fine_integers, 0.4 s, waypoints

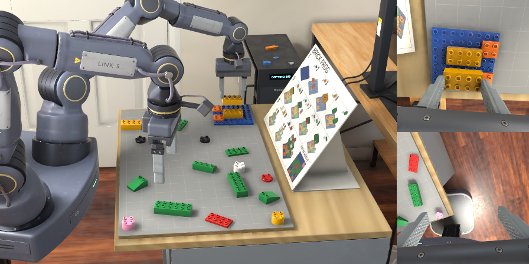R 422 -160 287, 0 0 -100, 0 -100 0, 110. L 472 613 83, 0 0 -100, -98 -21 0, 57. Base. Camera 689 -1326 1031, -15 86 -49, 99 17 1
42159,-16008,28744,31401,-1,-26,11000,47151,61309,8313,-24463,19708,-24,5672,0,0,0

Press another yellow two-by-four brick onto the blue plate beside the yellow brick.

42156,-16005,28750,31403,-1,-36,11000,47205,61396,7998,-24472,19652,25,4682,4,-9,-5
